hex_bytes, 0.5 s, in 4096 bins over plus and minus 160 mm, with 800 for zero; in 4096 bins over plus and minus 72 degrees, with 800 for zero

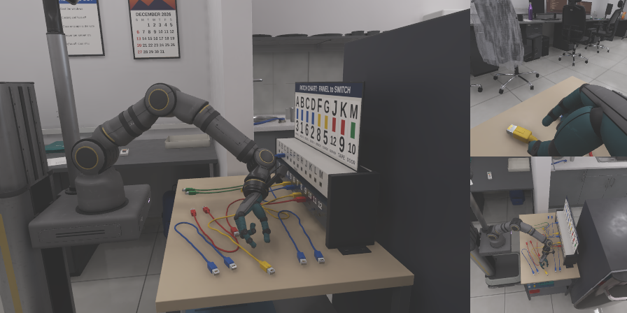R 44 345 637, 35 76 -55, -85 1 -53, 13, tips 12 21 105, 12 58 105, 5 37 62. Base. Camera 394, -1 23 97, 100 3 0

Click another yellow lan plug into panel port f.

7C280F8407FB7FE805D60800800800800800800800800800800800800
